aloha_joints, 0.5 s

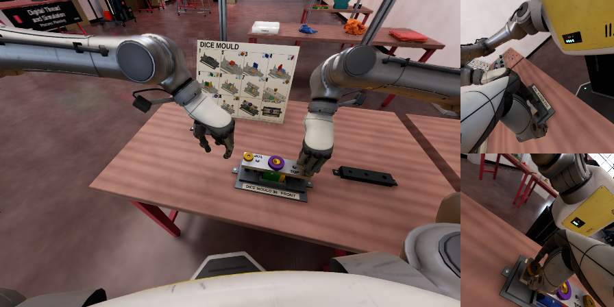R joints 66 79 -49 133 138 -94 -86, 371 -262 101, 0 0 -100, -94 35 0, 21, tips 14 25 134, 16 77 136, 7 47 80, -11 43 71. L joints 98 56 -73 132 125 -51 -30, 405 0 152, 0 0 -100, 47 88 0, 23, tips 14 -24 134, 16 -78 136, 7 -47 80, -11 -44 71. Torso joints 633. Base. Camera 132 -9 467, 64 -7 -77, -10 -99 0
[1.705, 0.980, -1.278, 2.295, 2.175, -0.892, -0.520, 0.22, 0.014, -0.024, 0.134, 0.016, -0.078, 0.136, 0.007, -0.047, 0.080, -0.011, -0.044, 0.071, 1.149, 1.384, -0.862, 2.327, 2.415, -1.640, -1.510, 0.20, 0.014, 0.025, 0.134, 0.016, 0.077, 0.136, 0.007, 0.047, 0.080, -0.011, 0.043, 0.071, 0.633, 0.000, 0.000, 0.000]

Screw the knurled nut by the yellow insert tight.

[1.705, 0.980, -1.277, 2.296, 2.175, -0.891, -0.519, 0.21, 0.014, -0.024, 0.134, 0.016, -0.078, 0.135, 0.007, -0.047, 0.080, -0.011, -0.044, 0.071, 1.187, 1.261, -0.861, 2.343, 2.397, -1.846, -1.696, 0.20, 0.014, 0.024, 0.134, 0.016, 0.076, 0.136, 0.007, 0.047, 0.080, -0.011, 0.043, 0.071, 0.633, 0.000, 0.000, 0.000]
